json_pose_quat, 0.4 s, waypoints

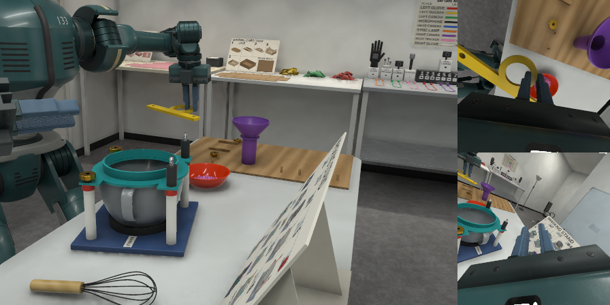R 569 -218 307, 24 97 -1, 69 -16 71, 20. L 256 373 194, 0 9 -100, 89 45 4, 12. Base. Camera 1096 -540 439, -58 76 -29, 79 62 4
{"right": {"position": [0.569, -0.218, 0.307], "rotation": [0.188, -0.350, -0.618, -0.678], "gripper": 0.020}, "left": {"position": [0.256, 0.373, 0.194], "rotation": [0.024, -0.521, -0.852, -0.037], "gripper": 0.012}, "base": [0.000, 0.000, 0.000]}

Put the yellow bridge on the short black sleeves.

{"right": {"position": [0.569, -0.217, 0.307], "rotation": [0.187, -0.352, -0.614, -0.682]}, "left": {"position": [0.297, 0.304, 0.224], "rotation": [0.024, -0.241, -0.970, -0.021], "gripper": 0.000}}
